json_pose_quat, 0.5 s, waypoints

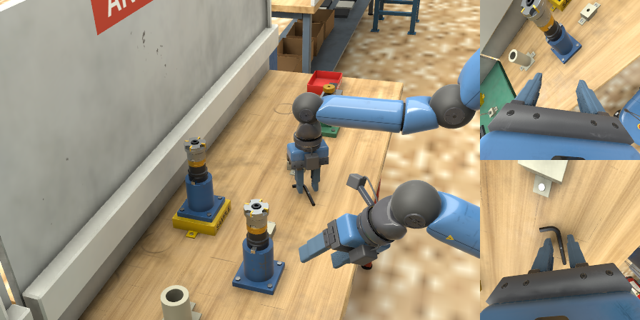R 583 -268 21, -1 0 -100, -95 -30 1, 30. L 546 139 151, 63 -24 -74, -76 -41 -51, 68. Camera 563 915 849, 13 -83 -53, -99 -13 -5
{"right": {"position": [0.583, -0.268, 0.021], "rotation": [0.001, 0.806, -0.591, -0.003], "gripper": 0.030}, "left": {"position": [0.546, 0.139, 0.151], "rotation": [0.087, -0.765, 0.536, -0.348], "gripper": 0.068}}

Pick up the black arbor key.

{"right": {"position": [0.583, -0.268, 0.012], "rotation": [0.001, 0.806, -0.592, -0.002], "gripper": 0.000}, "left": {"position": [0.546, 0.140, 0.151]}}
